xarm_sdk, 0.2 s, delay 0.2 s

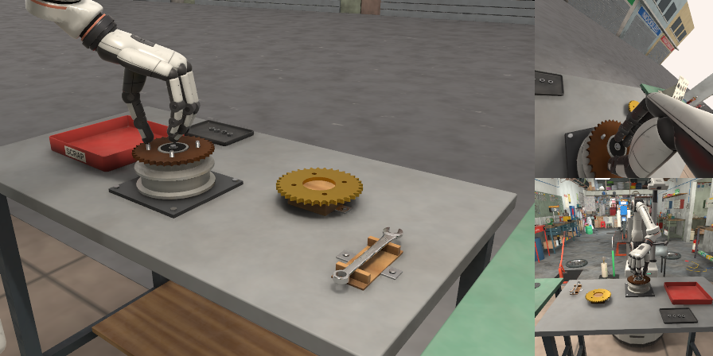R 566 15 117, 9 -7 -99, 74 -66 11, 29, tips 21 21 177, 30 71 177, 6 71 177, -17 72 173, -40 75 155. Base. Camera 18 -751 409, 66 64 -39, 69 -73 -1
arm.set_servo_cartesian([566.0, 15.5, 117.1, 173.4, -0.3, 48.3])
arm.set_gripper_position(179)
arm.move_thumb(21.4, 20.9, 177.4)
arm.move_index(29.8, 70.6, 177.0)
arm.move_middle(5.6, 71.2, 177.2)
arm.move_ring(-17.3, 72.5, 172.8)
arm.move_little(-39.6, 74.8, 155.3)
base.move(0.0, 0.0, 0.0)

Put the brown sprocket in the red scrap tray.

arm.set_servo_cartesian([567.7, 14.2, 117.9, 173.0, -0.3, 48.4])
arm.set_gripper_position(23)
arm.move_thumb(23.4, 56.6, 170.4)
arm.move_index(28.9, 61.4, 172.9)
arm.move_middle(6.6, 66.6, 174.5)
arm.move_ring(-17.3, 70.3, 172.7)
arm.move_little(-39.3, 72.7, 155.1)
base.move(0.2, -0.2, 0.0)
